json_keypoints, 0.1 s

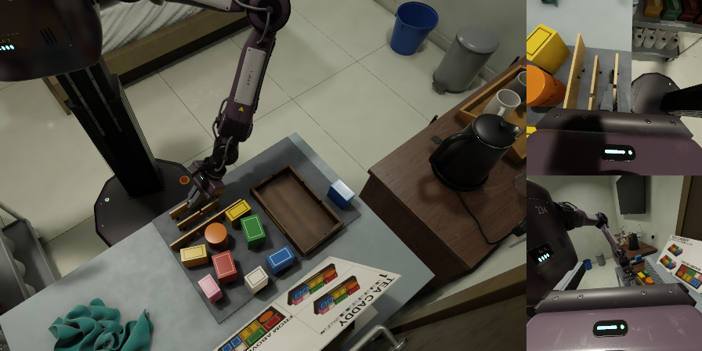R 320 -98 477, -8 99 -7, 99 8 -11, 110. L 360 222 53, 22 -62 -75, -94 -34 0, 4. Base. Camera 845 272 1015, -46 16 -87, 29 96 2
{"right": {"points": [329.6, -216.9, 484.9, 255.1, -102.6, 484.0, 383.9, -92.8, 469.1]}, "left": {"points": [333.2, 296.4, 143.7, 348.5, 218.1, 53.3, 371.3, 226.4, 53.2]}, "base": [0.0, 0.0, 0.000]}

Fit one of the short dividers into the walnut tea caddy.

{"right": {"points": [329.2, -216.8, 485.1, 254.7, -102.4, 484.2, 383.5, -92.6, 469.2]}, "left": {"points": [332.0, 299.2, 179.1, 351.9, 222.5, 88.5, 370.7, 230.0, 88.5]}, "base": [-0.1, 0.0, 0.000]}
